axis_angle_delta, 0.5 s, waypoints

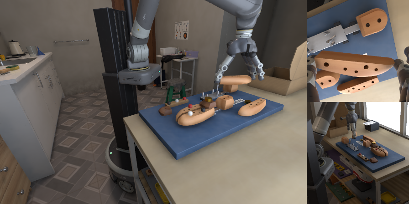R 618 -91 131, 3 1 -100, 91 40 3, 149, tips 0 -88 176, 30 98 175, 0 84 180, -30 100 174. Base. Camera 497 -854 343, -34 83 -43, 93 36 -5

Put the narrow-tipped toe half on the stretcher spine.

position: -4.7 -1.2 2.9; rotation: 0.01 0.00 -1.00 54.1; gripper: 13.4; thumb: 0.0 1.4 0.5; index: 0.0 -0.2 0.1; middle: 0.0 -2.7 0.6; ring: 0.0 -0.5 0.3
base: 0.0 0.0 0.0
